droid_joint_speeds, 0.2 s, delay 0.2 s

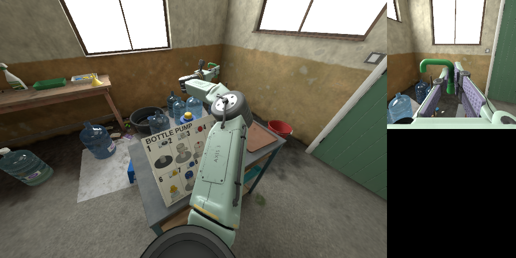R joints 31 112 -116 61 -156 72 102, 1040 -218 355, 67 -74 7, -74 -67 0, 11. Torso joints 605. Base. Camera 240 -8 584, 76 -7 -65, -10 -100 0

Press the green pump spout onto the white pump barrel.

[-0.01, 0.00, 0.00, 0.00, 0.00, 0.00, 0.00, 1.00, 0.000, -0.039, 0.200, -0.12]
